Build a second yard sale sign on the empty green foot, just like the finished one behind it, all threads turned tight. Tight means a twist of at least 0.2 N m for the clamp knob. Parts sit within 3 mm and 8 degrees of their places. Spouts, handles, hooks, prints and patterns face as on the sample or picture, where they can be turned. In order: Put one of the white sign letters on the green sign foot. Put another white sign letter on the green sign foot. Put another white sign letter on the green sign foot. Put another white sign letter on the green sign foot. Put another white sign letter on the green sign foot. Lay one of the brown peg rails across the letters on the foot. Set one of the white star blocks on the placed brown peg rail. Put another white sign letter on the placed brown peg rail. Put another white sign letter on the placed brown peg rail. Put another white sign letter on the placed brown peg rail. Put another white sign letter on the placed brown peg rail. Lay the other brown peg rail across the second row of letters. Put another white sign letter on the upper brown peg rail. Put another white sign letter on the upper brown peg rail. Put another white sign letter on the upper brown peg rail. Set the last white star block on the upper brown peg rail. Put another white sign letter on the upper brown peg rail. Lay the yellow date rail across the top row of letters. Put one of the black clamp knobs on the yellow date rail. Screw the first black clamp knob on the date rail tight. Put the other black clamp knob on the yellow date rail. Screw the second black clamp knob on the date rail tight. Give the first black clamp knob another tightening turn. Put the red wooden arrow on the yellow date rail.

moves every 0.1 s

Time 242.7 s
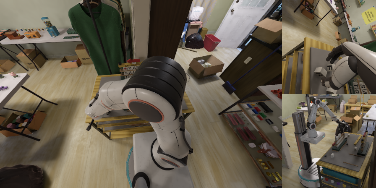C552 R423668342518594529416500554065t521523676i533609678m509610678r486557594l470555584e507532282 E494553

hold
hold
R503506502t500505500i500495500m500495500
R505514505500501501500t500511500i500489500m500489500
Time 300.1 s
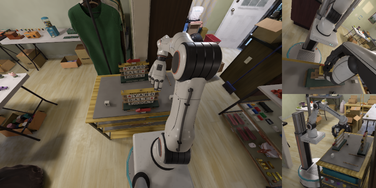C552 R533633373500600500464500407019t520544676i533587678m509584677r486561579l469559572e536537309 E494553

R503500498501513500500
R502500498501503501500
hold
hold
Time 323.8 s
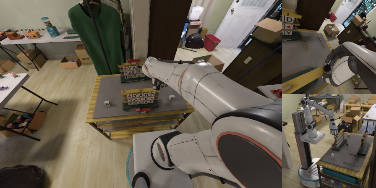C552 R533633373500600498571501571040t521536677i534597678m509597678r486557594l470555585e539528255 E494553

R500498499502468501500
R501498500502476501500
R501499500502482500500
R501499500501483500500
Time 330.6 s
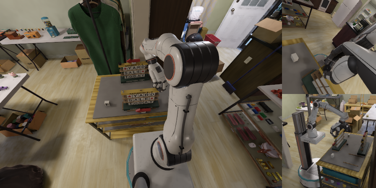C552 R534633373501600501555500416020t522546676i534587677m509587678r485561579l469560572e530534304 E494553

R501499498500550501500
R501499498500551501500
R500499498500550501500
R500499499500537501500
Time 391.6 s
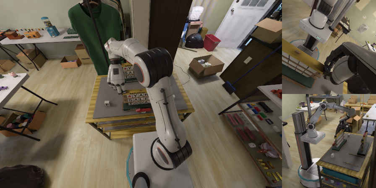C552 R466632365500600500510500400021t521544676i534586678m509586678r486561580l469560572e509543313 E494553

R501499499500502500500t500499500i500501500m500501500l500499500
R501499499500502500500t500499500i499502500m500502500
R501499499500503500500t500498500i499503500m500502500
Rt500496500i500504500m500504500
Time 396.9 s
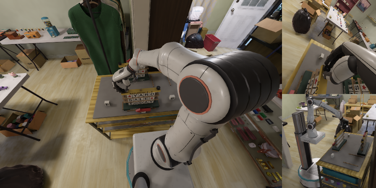C552 R466632365500600500401500511024t521543677i534589678m509587679r486557594l469556585e532527279 E494553

Rt501516495i499492497m500492496r500501497l501500497
R501499499500503500500t503527491i498486496m500487494r500500496l501501496
R501499499500509500500t502522493i498490497m500490495r500500496
R501498499500516501500i498489497m499489495r500500496l501501496
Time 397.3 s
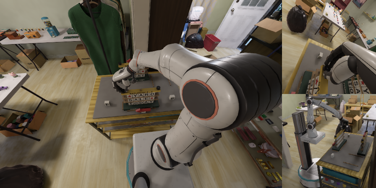C552 R466633365500600500402500522020t521545676i534588678m509586678r486557589l470557581e533527277 E494553

R501498499500518500500t503523493i498488497m499488495r500500496
R501498499501519500500t504526492i498487496m499487495r500501496l501501497
R501498499501519500500t504529490i498485495m500486494r500501496l500501497
R501498499501519500500t505531489m499485494r500501496l500501497
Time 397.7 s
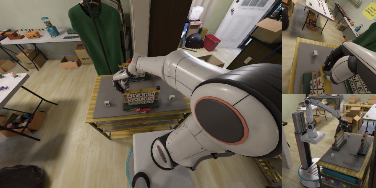C552 R466633365500600500411500546020t521546676i534587678m509586678r486558585l470558577e535526270 E494553

R501498500501519500500i497485495m499485493r499501496l500501497
R501498499501519500500r499501496l500501497
R501498499501518500500
R501498499500517499500r500502498l500500498
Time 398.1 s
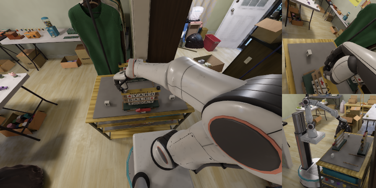C552 R466633365500600500430500571019t521546676i534587678m508586678r486559580l469559573e538526264 E494553

R501498499500517499500
R501498499501517500500
R501498499501516500500
R500498499500516499500
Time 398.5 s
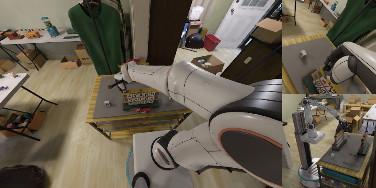C552 R466633365499600500450500586019t520546676i533587678m508586678r486560580l469559572e540527262 E494553

R500498499500517499500
R501498499500518499500
R501499499500519499500
R501499499500519499500
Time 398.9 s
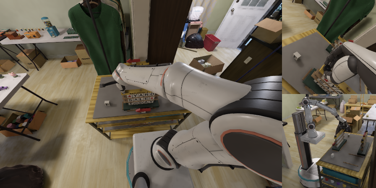C552 R466633365500600500475500597020t519546676i533587678m508587678r486560580l469559572e540527263 E494553

R501498499500520499500t508530489i498484494m500484493r499501499
R501498499500520499500
R501499499500519499500
R501499499500519499500
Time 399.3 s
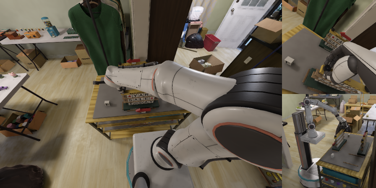C552 R466633365499600501500499600020t519546676i535586678m509587678r485561579l469559572e538526266 E494553

R501499499499520499500
R501499499499520499500t510530489i496486495m499483492
R502499499499519499500
R502499499499520499500
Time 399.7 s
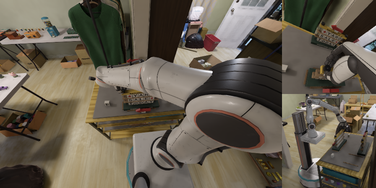C552 R466633366500600501528500596020t518546676i534586678m509588678r485561579l469559572e533526271 E494553

R502499499500518499500
R502499499500513500500t512530489
R502499499499509500500
R502499499499507500500
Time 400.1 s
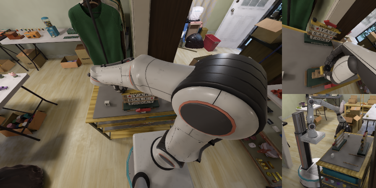C552 R466633366500600500547500588020t519546676i533587678m509588678r485561579l469559572e528527275 E494553

R502499498500507499500
R502499498500507499500
R502499499499507500500
R502499499499507500500
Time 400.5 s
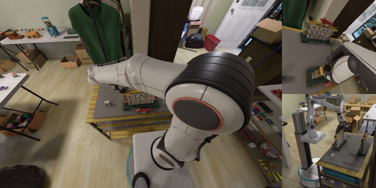C552 R466632366500600500555500583020t519546676i533586678m510588678r485561579l469559572e526527276 E494553

R502499499500508500500t513531489m498482492
R503499498500508500500
R503499498499507500500
R502499499499507500500
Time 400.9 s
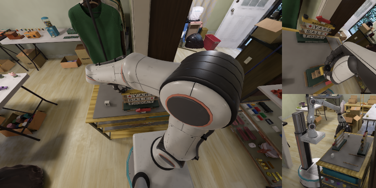C552 R466632365500600500563500578020t519546676i533586678m508588678r485561579l469559572e524528278 E494553

R501499499500498500500
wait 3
R502499499t514531489i497484495
Rt508517495i498491497m500490496
Rt501502500i500499500m500499500
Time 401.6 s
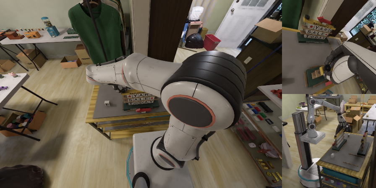C552 R465632366500600501560500580020t520545676i534587678m508588678r485561579l469559572e524528277 E494553

Rt500499500i500501500m500501500
Rt500499500i500502500m500501500
R501500499500501500500t501498500i500502500m500502500
Rt501498500i500502500m500502500
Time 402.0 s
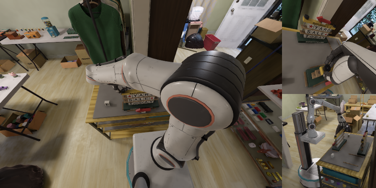C552 R465633366500600501560500580026t519543676i534590678m508590679r485561579l469559572e524528278 E494553

Rt501492500i500508500m500508499r500499502l500499502
Rt501493500i500509500r500497509l501497508
Ri500505500r500499507l500499506
Rt501498500m500501500r500499504l501499503
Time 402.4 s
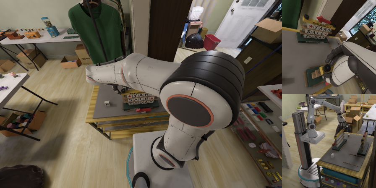C552 R465633365500600501561500580040t520536676i534598678m508598678r485559587l469557579e524528278 E494553

Rr500500503l501498504
Rl502498505
Rr500500503l501499506
Rm501500500r500500503l501500503
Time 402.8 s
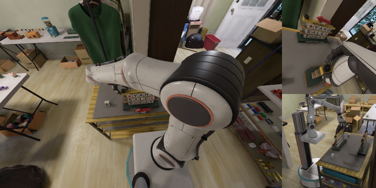C552 R465633366500600501561500580040t521536676i534597678m508597678r486558590l470555584e524528278 E494553

Rr500500503
R501494499500499500500t501499500i500501500m500501500
R501486499500498501500m500501500r500499502
R502480497500494501500
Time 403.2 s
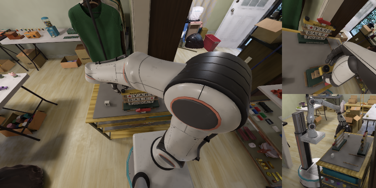C552 R465629365499600501558500581041t522535676i534598678m509598678r486558593l470555584e525527277 E494553

R503478494499489501500
R504480493499484501500r500500501
R507486494499482501500
R510491495499482501500
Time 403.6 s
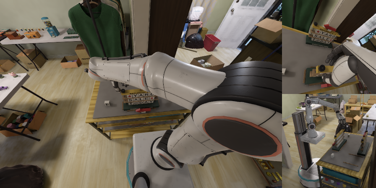C552 R467622363499600499537502593042t522535676i534598678m509598678r486557594l470555584e535526269 E494553

R512493497499482501500
R515494500499482501500
R518495501499482501500
R521496502499482501500
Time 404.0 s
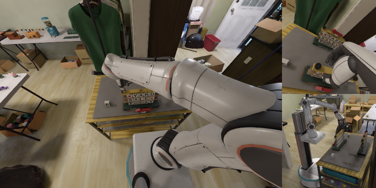C552 R474620362499600496510504599042t522535676i534598678m509598678r486557594l470555584e544527261 E494553

R523497504499482501500
R524498505499483500500
R525498505500483500500
R525498505500483500500
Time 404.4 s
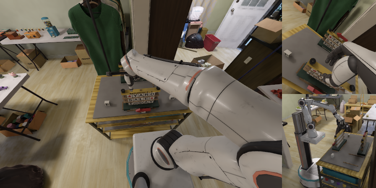C552 R484619364500600494483505598042t522535676i534598678m509598678r486557594l470555584e546529252 E494553

R525498506500483500500
R525499506500483500500
R524500505501484500500
R523500505501484499500
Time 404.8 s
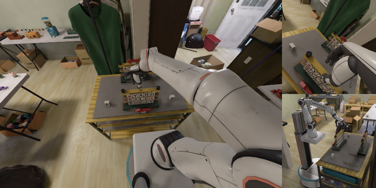C552 R494619367501600495458505591042t522535676i534598678m509598678r486557594l470555584e543529247 E494553

R524500504500483499500
R524501504500483500500
R523502504501482500500
R523501504501482500500
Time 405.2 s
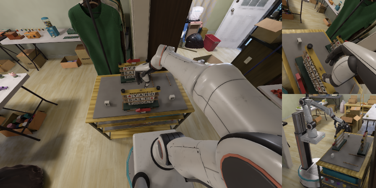C552 R504620368503600497436504576042t522535676i534598678m509598678r486557594l470555584e538528249 E494553

R523501504500482500500
R523502503500482500500
R523503503501481500500
R524502503501482501500
